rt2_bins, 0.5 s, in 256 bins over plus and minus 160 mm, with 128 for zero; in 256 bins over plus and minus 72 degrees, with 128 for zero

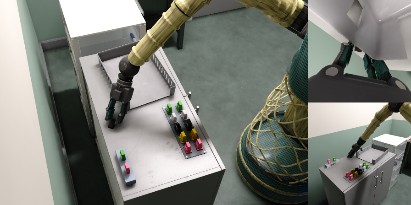R 923 -443 32, 56 24 -80, -39 92 0, 36. Base. Camera 1398 350 1264, -41 -47 -78, -77 64 2

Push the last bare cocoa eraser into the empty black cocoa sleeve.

0 128 128 128 128 128 128 221 128 128 128
